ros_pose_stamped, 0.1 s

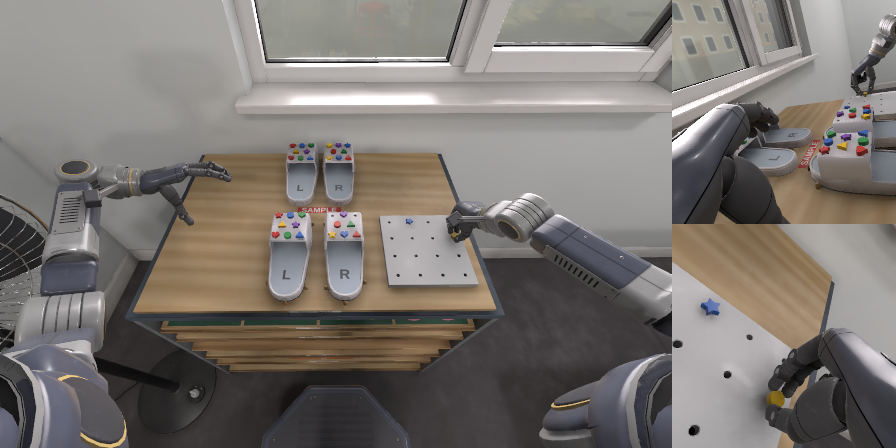R 523 -317 50, 1 -1 -100, 100 0 1, 12, tips 15 31 125, 24 57 126, 6 59 125, -10 40 63, -21 39 57. L 543 297 157, -8 -65 -76, -52 68 -52, 96, tips 15 23 117, 21 -116 118, 4 -117 119, -12 -117 115, -28 -114 95. Base. Head 0 52. Camera 109 0 623, 61 0 -79, 0 -100 0
right_pose: {position: {x: 0.5233, y: -0.3169, z: 0.0499}, orientation: {x: 0.707, y: 0.708, z: 0.002, w: 0.006}}
right_gripper: {position: 0.0120}
right_thumb: {thumb_x: 0.0149, thumb_y: 0.0311, thumb_z: 0.1245}
right_index: {index_x: 0.0239, index_y: 0.0574, index_z: 0.1258}
right_middle: {middle_x: 0.0062, middle_y: 0.0588, middle_z: 0.1252}
right_ring: {ring_x: -0.0103, ring_y: 0.0402, ring_z: 0.0627}
right_little: {little_x: -0.0214, little_y: 0.0393, little_z: 0.0567}
left_pose: {position: {x: 0.5429, y: 0.2972, z: 0.1566}, orientation: {x: 0.239, y: -0.906, z: 0.324, w: 0.129}}
left_gripper: {position: 0.0960}
left_thumb: {thumb_x: 0.0152, thumb_y: 0.0231, thumb_z: 0.1173}
left_index: {index_x: 0.0214, index_y: -0.1159, index_z: 0.1180}
left_middle: {middle_x: 0.0040, middle_y: -0.1169, middle_z: 0.1195}
left_ring: {ring_x: -0.0122, ring_y: -0.1170, ring_z: 0.1154}
left_little: {little_x: -0.0277, little_y: -0.1141, little_z: 0.0950}
base: {forward: 0.0000, left: 0.0000, turn_left: 0.000}
head: {pan: -0.003, tilt: 0.906}

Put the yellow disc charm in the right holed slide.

right_pose: {position: {x: 0.5233, y: -0.3170, z: 0.0587}, orientation: {x: 0.706, y: 0.708, z: 0.002, w: 0.006}}
right_gripper: {position: 0.0000}
right_thumb: {thumb_x: 0.0153, thumb_y: 0.0364, thumb_z: 0.1232}
right_index: {index_x: 0.0237, index_y: 0.0556, index_z: 0.1250}
right_middle: {middle_x: 0.0061, middle_y: 0.0577, middle_z: 0.1245}
right_ring: {ring_x: -0.0105, ring_y: 0.0404, ring_z: 0.0631}
right_little: {little_x: -0.0208, little_y: 0.0393, little_z: 0.0570}
left_pose: {position: {x: 0.5430, y: 0.2971, z: 0.1565}, orientation: {x: 0.239, y: -0.906, z: 0.324, w: 0.129}}
left_gripper: {position: 0.0956}
left_thumb: {thumb_x: 0.0151, thumb_y: 0.0230, thumb_z: 0.1174}
left_index: {index_x: 0.0214, index_y: -0.1166, index_z: 0.1173}
left_middle: {middle_x: 0.0041, middle_y: -0.1169, middle_z: 0.1194}
left_ring: {ring_x: -0.0122, ring_y: -0.1172, ring_z: 0.1153}
left_little: {little_x: -0.0277, little_y: -0.1139, little_z: 0.0947}
